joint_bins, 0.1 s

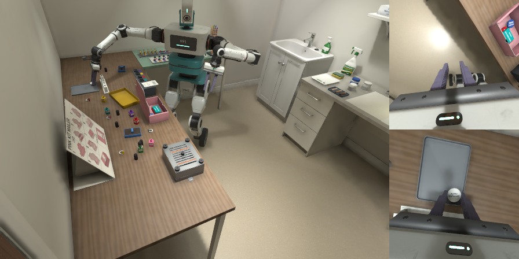R joints 104 97 -120 84 -102 60 -140, 361 -692 27, 20 -23 -95, -74 -67 0, 42. L joints 82 66 -67 118 -86 95 -119, 422 266 191, 14 -14 -98, 15 -97 16, 36. Torso joints 307. Base. Camera 1764 490 953, -75 -17 -64, -26 96 5

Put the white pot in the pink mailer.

130 130 134 130 127 135 127 78 128 128 128 128 128 128 128 71 128 128 128 128
